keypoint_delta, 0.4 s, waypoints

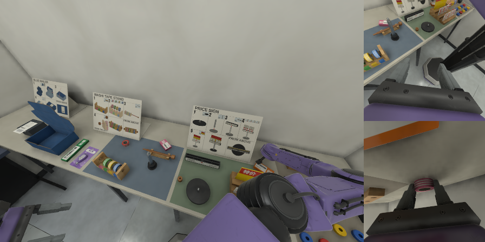R 587 720 481, 52 72 46, -66 0 75, 47. L -366 486 76, 71 64 29, 38 -1 -93, 72. Base. Head -38 42. Camera 1541, 0 67 74, 100 0 0

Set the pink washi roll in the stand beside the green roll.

R457360496494500506506500493 L500500500 B500500500 E500500
